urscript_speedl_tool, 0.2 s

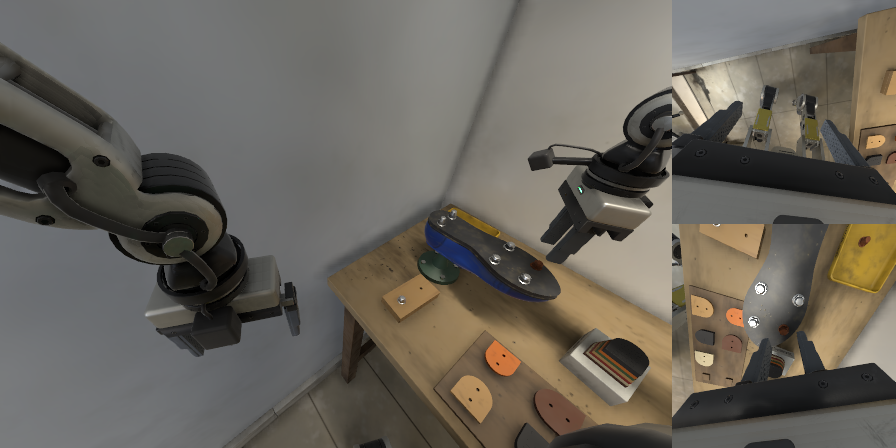R 367 292 266, 0 100 0, 40 0 91, 36. L -115 309 128, 0 100 0, 98 0 21, 110. Base. Camera 491, 0 67 74, 100 0 0

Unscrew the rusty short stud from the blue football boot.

speedl(in_tool([0.000, 0.000, 0.045, 0.00, 0.00, 0.02]), a=5) # right
rq_move(199) # right
speedl(in_tool([0.000, 0.000, 0.000, 0.00, 0.00, 0.00]), a=5) # left
rq_move(0) # left
set_base([0.000, 0.000, 0.00])
